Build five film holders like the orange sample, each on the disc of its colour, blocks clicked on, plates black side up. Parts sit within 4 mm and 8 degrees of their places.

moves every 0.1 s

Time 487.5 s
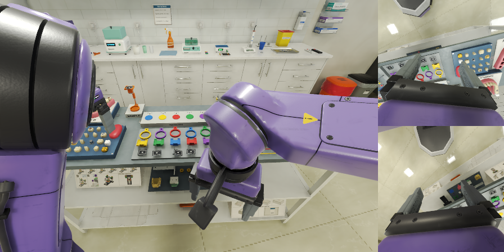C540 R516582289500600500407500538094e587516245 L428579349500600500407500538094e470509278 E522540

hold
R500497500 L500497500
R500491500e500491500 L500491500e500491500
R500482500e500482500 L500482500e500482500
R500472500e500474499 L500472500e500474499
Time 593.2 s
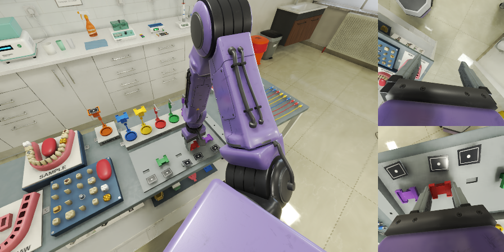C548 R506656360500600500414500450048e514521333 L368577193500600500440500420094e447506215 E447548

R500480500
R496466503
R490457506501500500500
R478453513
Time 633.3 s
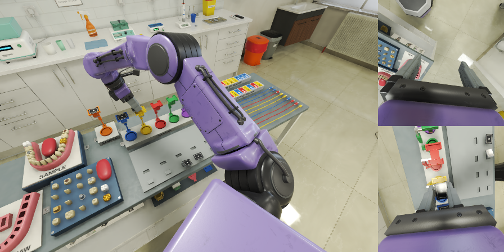C548 R445614382532594510551492414030e493535332 L368577193500600500440500420094e447506215 E447548

R506507504500500501500
R507508504
R506507503
R505505503
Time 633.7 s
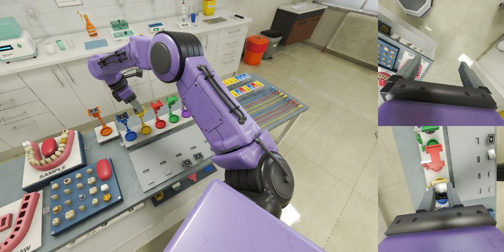C548 R446616383531594510551492414030e494535333 L367577193500600500440500420094e447506215 E447548

R504503503
R502501503503500499500
R500501502507500499500
R499502501511500498500
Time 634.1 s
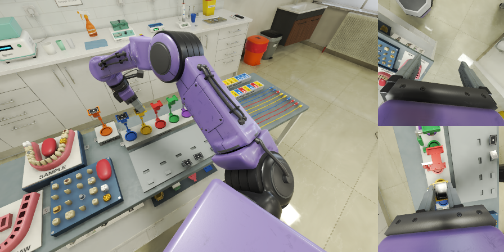C548 R447617384532594514551495414030e494535333 L368577193500600500440500420094e447506215 E447548

R499503499513501498500
R499503499510501498500
R500502498506500499507
hold
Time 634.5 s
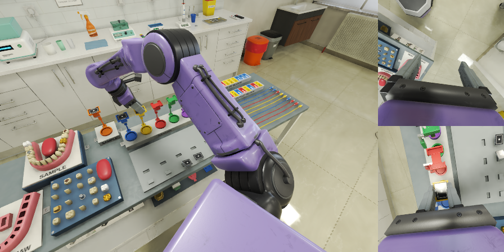C548 R447618384534591523551503414030e492533329 L368577193500600500440500420094e447506215 E447548

R500500500
hold
hold
hold
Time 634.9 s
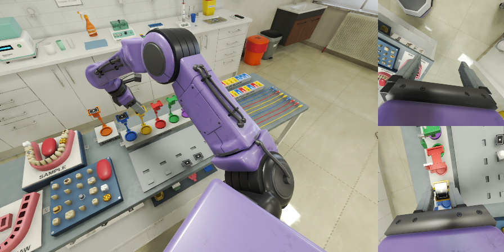C548 R447618384534591523551503414037e492532329 L368577193500600500440500420094e447506215 E447548

hold
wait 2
R501490500
R502482497
R509480483499500502500
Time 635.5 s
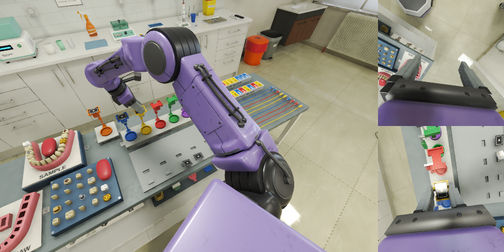C548 R447617384534591523551503414037e492531328 L368577193500600500440500420094e447506215 E447548

R518487467497500504500
R528495452496500505500e537460487
R536502445495499506508
R542513447494499507500
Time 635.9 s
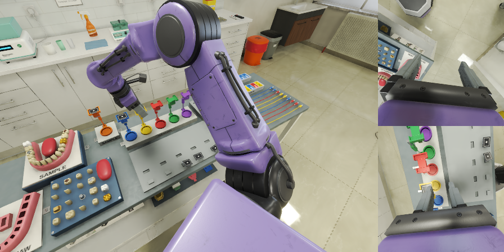C548 R454613372529593521551503414046e502520325 L368577193500600500440500420094e447506215 E447548

R546525454494499508500
R549535462493499508500
R550541467493499508500
R550544469494499508500
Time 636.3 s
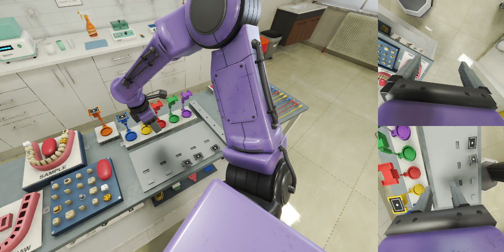C548 R468622359521597515552502415045e515514324 L368577193500600500440500420094e447506215 E447548

R550544470494499508500
R550544469494499508500e526501509
R550543470494499508500e523503510
R549543470494499507500e516505510
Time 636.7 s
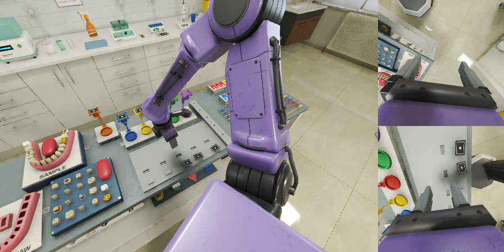C548 R484636350512599509553502415045e523513327 L368577193500600500440500420094e447506215 E447548

R547541472495499507500
R541535475495499506500
R532527480496499505500
R520516487
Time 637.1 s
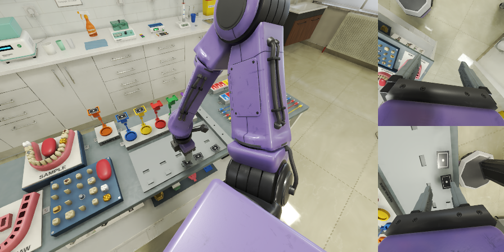C548 R498647342504600504554501416045e524515329 L367577193500600500440500420094e447506215 E447548

hold
hold
hold
hold
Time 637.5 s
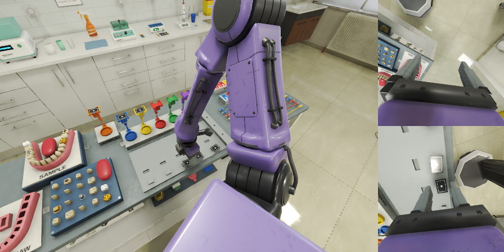C548 R500649340503600503554501416045e524515329 L368577193500600500440500420094e447506215 E447548

R500508500
R500515500499500501500
R499522500
R499522500498499502500
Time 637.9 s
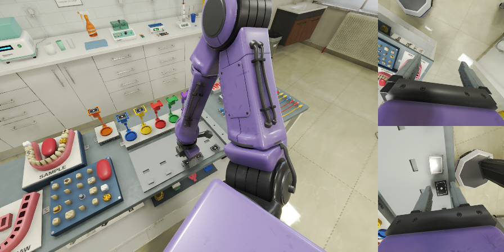C548 R500654340503600502554500416045e520517331 L368577193500600500440500420094e447506215 E447548

R499516500
R500509500
hold
R501501499500500500483
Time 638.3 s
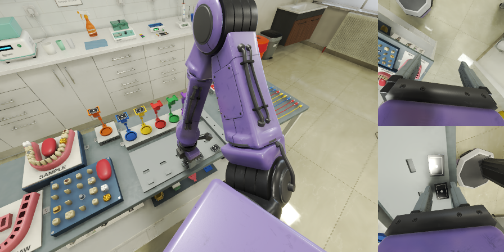C548 R500657340502600501555500416045e516520332 L367577193500600500440500420094e447506215 E447548

hold
R500500500
hold
hold
hold
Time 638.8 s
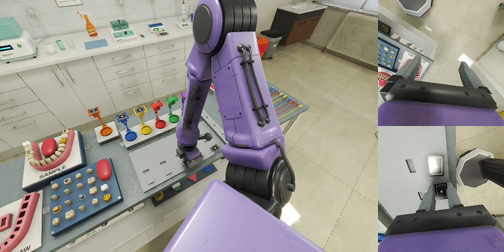C548 R500657340502600501554500416030e516520332 L368577193500600500440500420094e447506215 E447548

R500492500
R499483501
R497470504501500498500
R493460510502500496500
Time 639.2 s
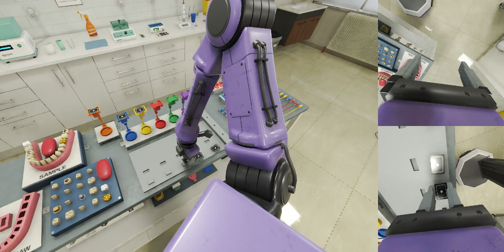C548 R500653340502600501554500416030e522518332 L368577193500600500440500420094e447506215 E447548

R484455521502501493500
R475454531503501490500
R468455539503501489500
R464455542503501489500e494500500
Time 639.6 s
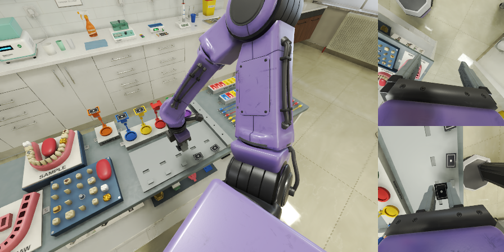C548 R492637350512599505554498416030e529514329 L367577193500600500440500420094e447506215 E447548

R463456543502501489500
R463456543502501490500
R464456544503501490500
R464456544503500490500
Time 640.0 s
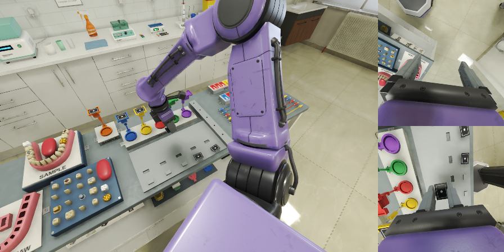C548 R481624364523597507552494415030e524515329 L367577193500600500440500420094e447506215 E447548

R463461547503500491500
R463467549503500492500
R463479554502500494500
R464490555
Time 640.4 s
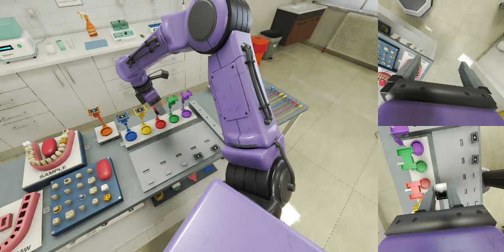C548 R471614377531595509551491415030e513519331 L368577193500600500440500420094e447506215 E447548

R470498550
R477503540501500500500
R486503525
hold
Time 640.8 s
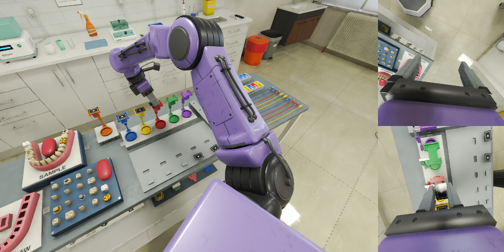C548 R462614391533594509551491415030e504530335 L368577193500600500440500420094e447506215 E447548

R498500504
hold
hold
hold
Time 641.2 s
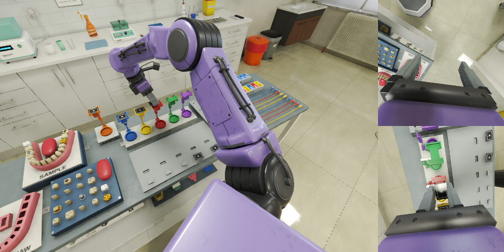C548 R462614392532594510551491415030e503531336 L367577193500600500440500420094e447506215 E447548

R504504503500500501500
R508507505
R509508505
R507507504500500501500
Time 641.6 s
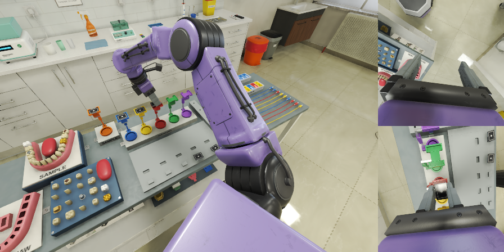C548 R464616393532594510551492415030e504531337 L368577193500600500440500420094e447506215 E447548

R505505503
R503503503
R502502503503501500500
R500501502507501499500
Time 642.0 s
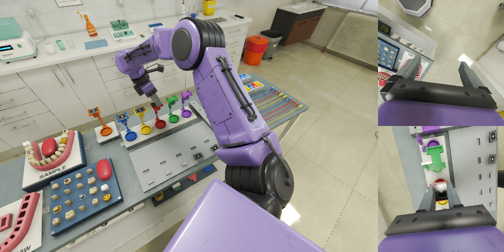C548 R465617394531594511551493414030e505531337 L368577193500600500440500420094e447506215 E447548

R500502501511501498500
R499503499513500498500e494491489
R499503498510500498500
R499502498506500499507
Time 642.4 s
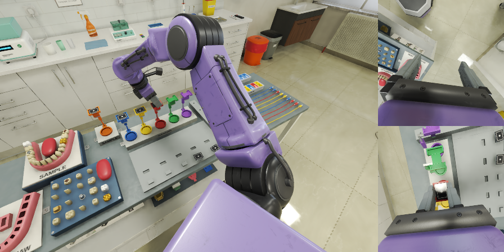C548 R464618394533592522551502414031e503529335 L368577193500600500440500420094e447506215 E447548

hold
hold
hold
hold
hold
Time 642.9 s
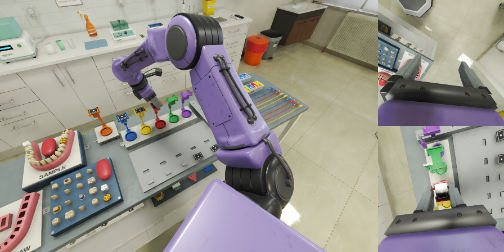C548 R464618394533591523551503414037e503528334 L367577193500600500440500420094e447506215 E447548

R500490500
R501482497
R509480485500501500500
R519486469
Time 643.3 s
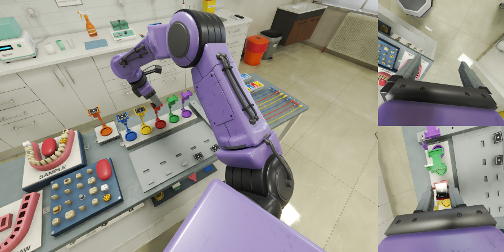C548 R465614393533591523551503414037e504526332 L368577193500600500440500420094e447506215 E447548

R528493454499502499500
R534500447499503499508
R539511448499503499500
R542523452499503499500
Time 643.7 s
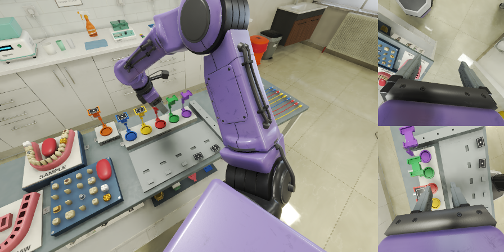C548 R474613379534591522549503413045e511516325 L367577193500600500440500420094e447506215 E447548

R545534459499503500500e517487490
R545540463499503500500e512493496
R545543466498503500500
R544543466498503499500
